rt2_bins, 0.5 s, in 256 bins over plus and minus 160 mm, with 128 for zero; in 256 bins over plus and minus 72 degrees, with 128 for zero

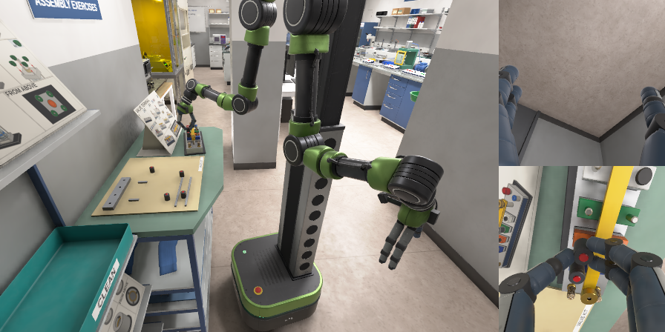R 395 -526 115, -2 -1 -100, -98 -21 2, 12, tips 0 -15 144, 12 14 146, -12 14 146. L -59 576 170, -4 6 -100, -95 -33 2, 126, tips 0 75 145, 12 -74 147, -12 -74 147. Base. Camera 447 871 649, -26 -82 -51, -96 29 2

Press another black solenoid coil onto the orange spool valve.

0 128 128 121 128 128 128 255 128 128 128 128 128 128 128 128 128 128 128 128 128 128 128 0 128 128 128 128 128 128 128 128 128 128 128 128
